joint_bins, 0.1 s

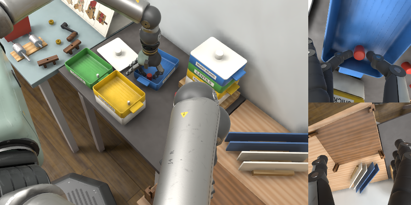R joints 143 50 -132 121 -76 27 63, 448 -291 303, 0 0 -100, 0 100 0, 126, tips 0 -75 145, 23 74 147, 0 74 147, -23 74 147. L joints 89 30 -113 80 -67 3 -84, 586 210 42, 0 0 -100, 72 -70 0, 26, tips 0 22 145, 23 -91 139, 0 -21 147, -23 -90 139. Torso joints 811. Base. Camera 217 -479 1028, 27 47 -84, 88 -47 2

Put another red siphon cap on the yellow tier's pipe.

128 128 128 128 128 128 128 255 128 128 128 128 128 128 128 128 128 128 128 128 128 128 128 128 128 128 128 55 128 128 128 128 126 126 128 128 128 128 127 127 128 128 128 128
